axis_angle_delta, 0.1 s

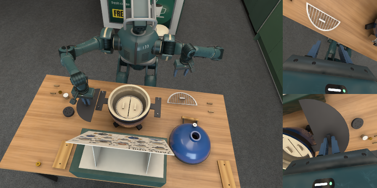R 542 -230 995, 1 1 -100, -1 -100 -1, 12. L 258 304 1001, 0 -1 -100, 25 -97 1, 58. Base. Camera 1036 83 1879, -56 -1 -83, -10 99 5

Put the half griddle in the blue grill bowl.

right position: -1.9 5.7 1.2; rotation: 0.00 0.00 1.00 0.5; gripper: 0.0
left position: -0.1 0.0 0.0; rotation: -0.42 -0.90 -0.09 0.1
base: 0.0 0.0 0.0
